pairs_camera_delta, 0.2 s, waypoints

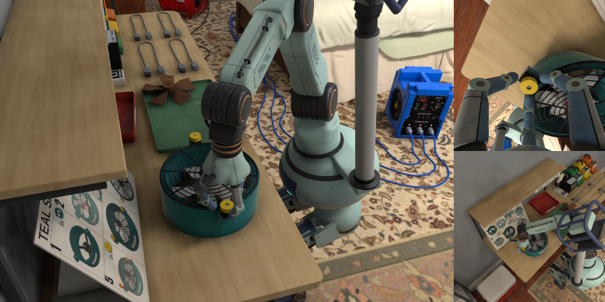R -1 117 900, 0 80 60, -43 -54 72, 42, tips 0 -29 146, 25 14 146, -25 14 146. Base. Camera 772, 1 -78 -62

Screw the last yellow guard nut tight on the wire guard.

position x=+0 y=+0 z=+0 rotation rx=+0.6 ry=-22.5 rz=-18.0 grip=+1 thumb thumb_x=+0 thumb_y=+0 thumb_z=+0 index index_x=+1 index_y=+1 index_z=+1 middle middle_x=-1 middle_y=+1 middle_z=+1 | base forward=+0 left=+0 turn_left=+0.0
